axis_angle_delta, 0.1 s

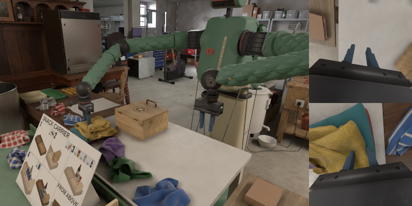R 907 -340 62, 0 2 -100, 8 -100 -2, 35. L 637 326 214, 0 0 -100, 14 -99 0, 34. Camera 1326 798 616, -60 -72 -35, -77 63 2

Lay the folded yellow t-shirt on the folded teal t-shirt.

right position: -0.1 -0.3 -0.5; rotation: -0.99 0.08 -0.09 0.9; gripper: 3.2
left position: 0.0 0.0 0.0; rotation: -0.37 -0.56 -0.74 0.1
